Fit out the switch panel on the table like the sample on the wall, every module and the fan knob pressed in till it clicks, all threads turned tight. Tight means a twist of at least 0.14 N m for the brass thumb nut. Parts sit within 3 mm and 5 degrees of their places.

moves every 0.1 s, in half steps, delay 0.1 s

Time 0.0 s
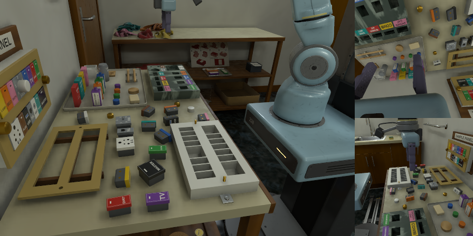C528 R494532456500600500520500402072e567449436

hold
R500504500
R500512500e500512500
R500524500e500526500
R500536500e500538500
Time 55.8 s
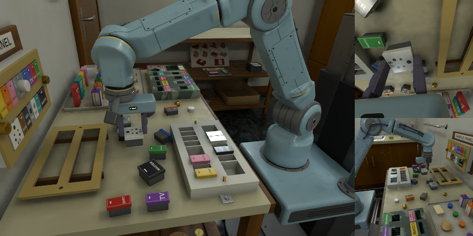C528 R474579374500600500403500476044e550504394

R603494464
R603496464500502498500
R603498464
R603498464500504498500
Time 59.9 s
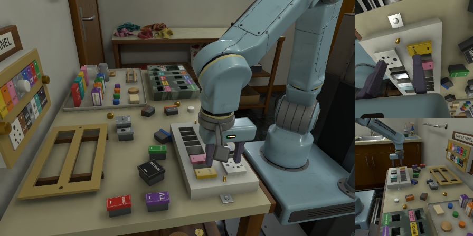C528 R521581349501600500402501482051e577493395

R407500451
R407502453
R413506453500502502500
R432512464
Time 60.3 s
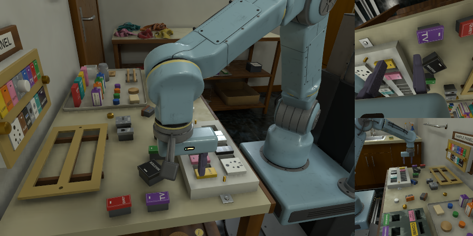C528 R501581338501600500402501482051e563502382

R453514476
R477510487
R493504495
hold
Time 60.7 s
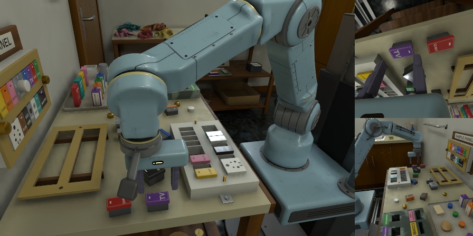C528 R490583332501600500402501482051e554510376

hold
R500514500
R500526500
R500530500500498500500
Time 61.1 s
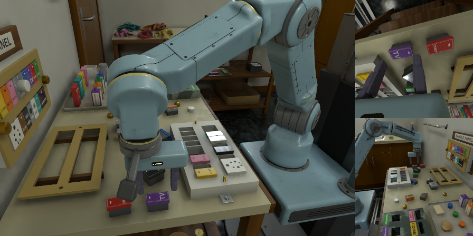C528 R490584332500600500402500483051e554510376

R502524500
R504516502
R504508500
hold
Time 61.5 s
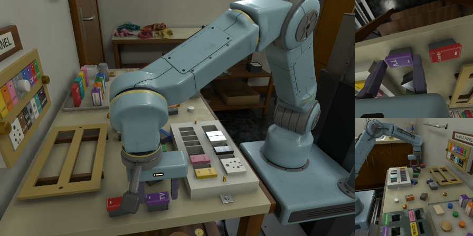C528 R490590332500600500402500482051e554511375

hold
R500500500500500500486
hold
hold
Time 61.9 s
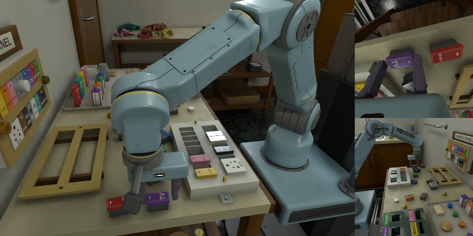C528 R490590332500600500402500482047e554511375

hold
hold
hold
R500500502500500500490
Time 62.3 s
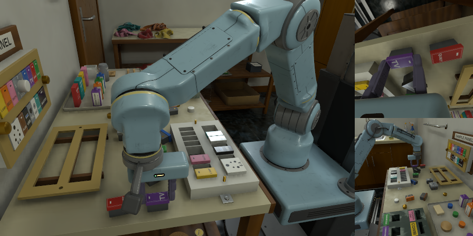C528 R490590332500600500402500482044e554511375

hold
R500500500
hold
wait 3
R500484500
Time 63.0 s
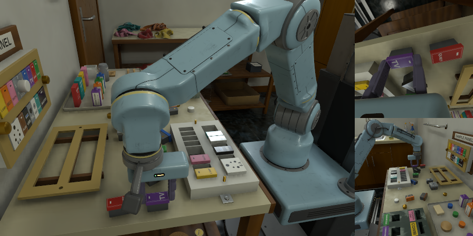C528 R490590332500600500402500482044e554511375

R502468502
R506452517
R512448538
R522458565
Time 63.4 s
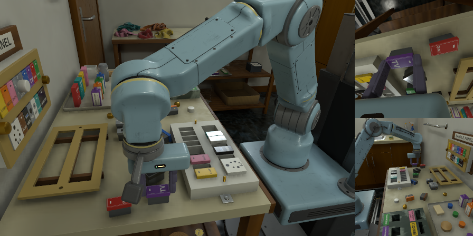C528 R491584334500600500402500481044e555509377

R532476586
R536488599
R536494601
R534498599
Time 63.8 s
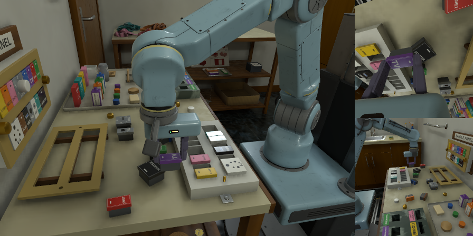C528 R497578351500600500402500482044e563499389

R534500601
R534500599502498498500
R533504593
R525508574
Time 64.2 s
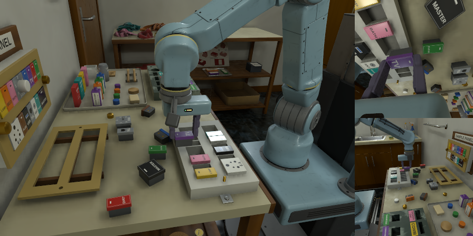C528 R505577375500600500402500481044e574491404

R518512551500500500500
R507510523
hold
hold
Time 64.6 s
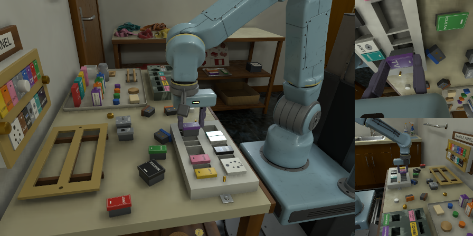C528 R508579384500600500402500480044e576490408

hold
R500506500
R500514500500500502500
R500518500
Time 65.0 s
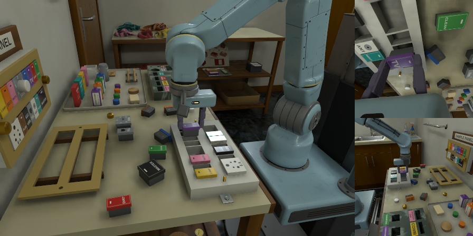C528 R508580384500600500402500481044e575490407

R500518498
R500520500
R502524500
R502528500
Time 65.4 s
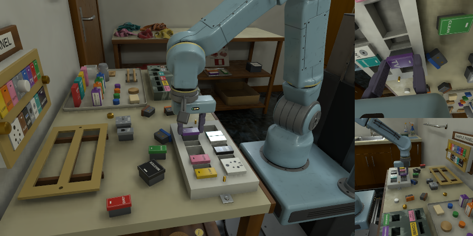C528 R508584384499600500402499481044e574490406

R500534500
R500528500
R500532500
hold
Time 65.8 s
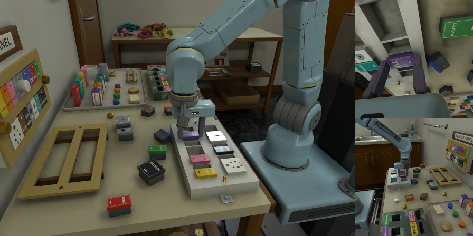C528 R508588384500600500402500481044e572491405

hold
R500510500
R500502500500500502510
R500500500500500502507
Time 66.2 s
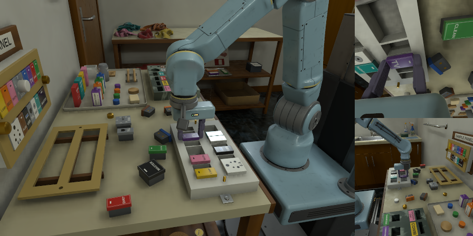C528 R508588384500600500402500481044e572491405

hold
hold
hold
hold
R500486500
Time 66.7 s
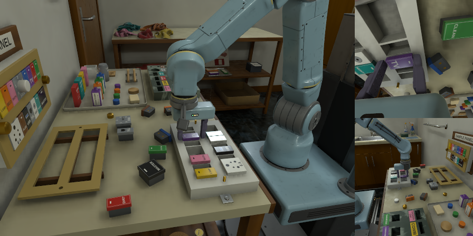C528 R508588384499600500402499481051e572491405

R494472497
R472468485500504500500
R445476469500508500500
R424488459500510498500
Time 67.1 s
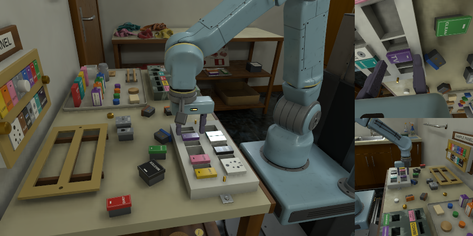C528 R505583383499600500402499482051e572491405

R415496455500510498500
R428508463500510500500
R453512474
R475510487500504500500
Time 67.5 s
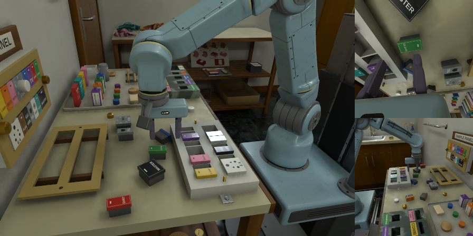C528 R490582374501600501401501489051e560498396

R491506495500502500500
R500500500
hold
R500502500
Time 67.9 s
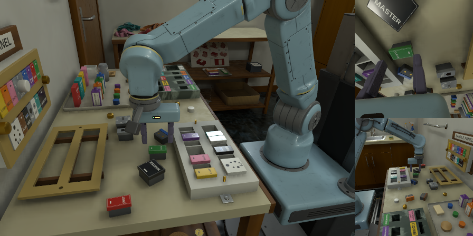C528 R486583372501600500400501491051e557500395

R502512500
R502524502498498502500
R500530500
R500524500500500500500
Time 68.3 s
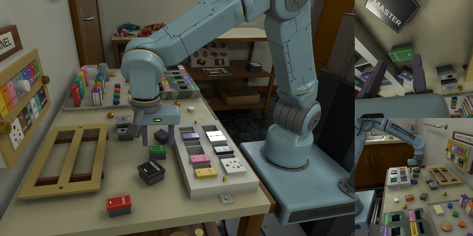C528 R486587372500600499400500490051e557500394

R502516500
R504506500
R504502500
hold
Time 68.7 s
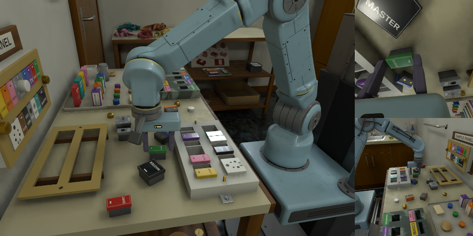C528 R487590372500600500400500490051e556501394

hold
R500500500500500500486
hold
hold
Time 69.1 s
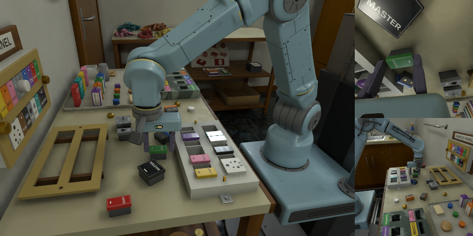C528 R487590372500600500400500490050e556501394

hold
hold
hold
R500500500500500500490
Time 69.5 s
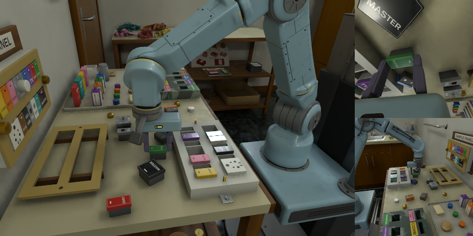C528 R487590372500600500400500490044e556501394

hold
hold
hold
hold
R500486500
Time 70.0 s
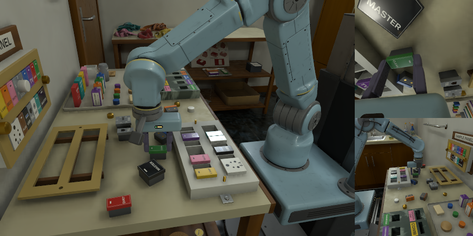C528 R487590372500600500400500490044e556501394

R500468502
R509452511
R519446524500498500500
R540456549500494500500
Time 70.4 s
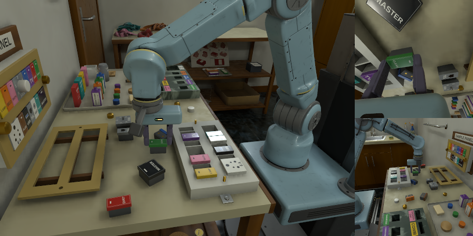C528 R488582374500600500400500490044e561497397

R556476569500490500500
R563492578500490500500
R559500576500492498500
R545510558502492498500
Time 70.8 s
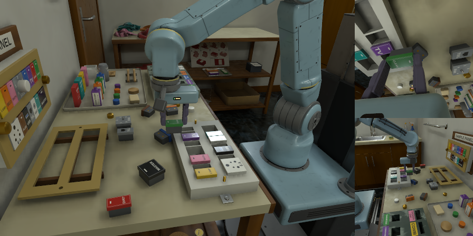C528 R498577386499600499401499484044e570492406

R531514540
R514512518500498498500
hold
hold
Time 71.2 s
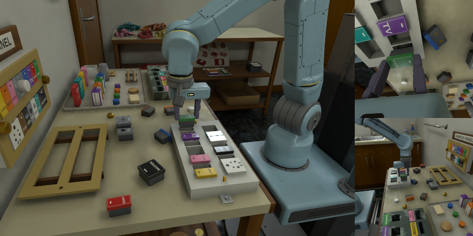C528 R505580396500600500402500480044e575489411

hold
R500504498502500502500
R500510498
R500514498
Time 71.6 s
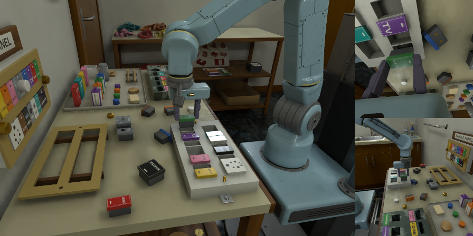C528 R505580396500600500402500480044e575489411

R500518500
R500522500
R500526502
R500528500
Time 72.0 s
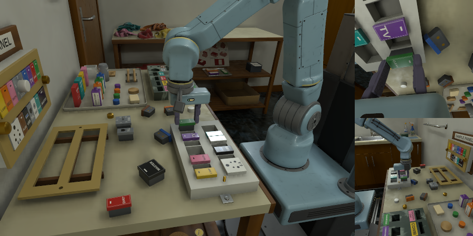C528 R505584396500600501402500480044e574490410

R500530500
R500528500500500502500
R500528500
hold
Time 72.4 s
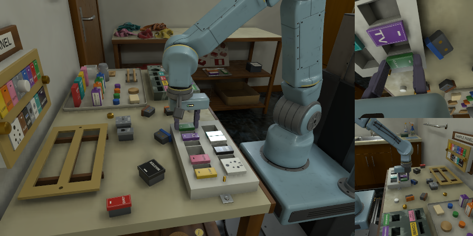C528 R505588396500600500402500480044e571491409

hold
R500510500
R500502500500500502510
R500502500500500502507
hold
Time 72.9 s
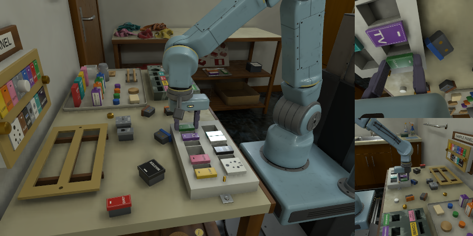C528 R505588396500600500402500480044e572491409

R502500498
hold
hold
R500484500
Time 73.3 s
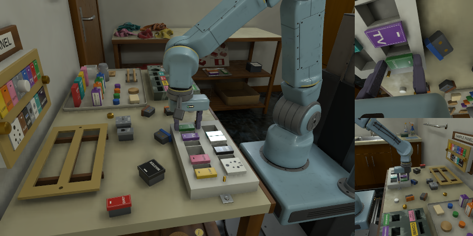C528 R505588396499600500402499480051e572491409

R496470500
R472466497
R444474495
R418484494
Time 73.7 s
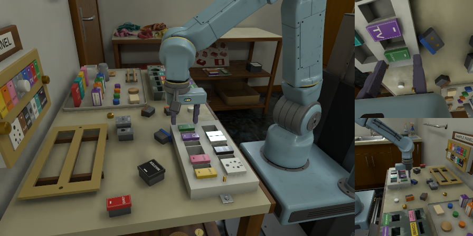C528 R501582395499600500402499480051e572490409

R406494493
R400500490500500498500
R398500492
R402502494
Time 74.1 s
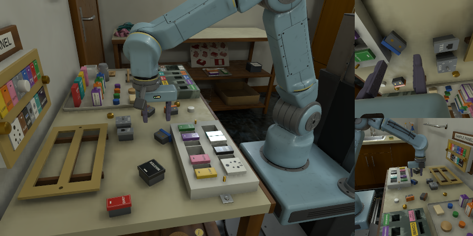C528 R481581393500600500402500480051e558497404

R408506493
R430510496
R452514496
R476510497
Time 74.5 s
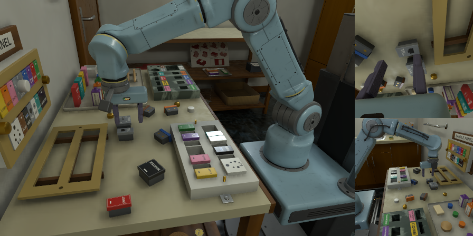C528 R463583392500600500402500480051e540509400

hold
hold
hold
R500514502
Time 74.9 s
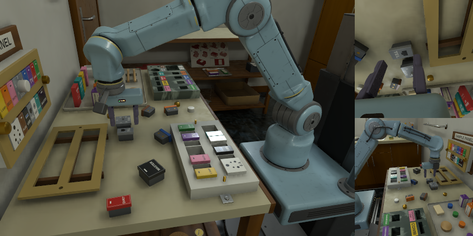C528 R462583391500600500402500480051e540509400

R502528502
R502532500
R500524500
R502516500
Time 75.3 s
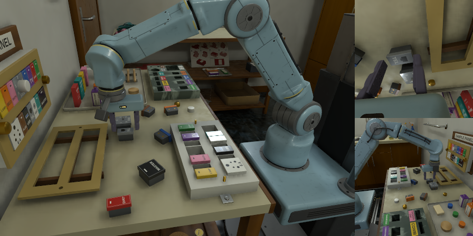C528 R462588392500600500402500480051e539510399

R504506500
R504500500
hold
hold
R500500500500500500486
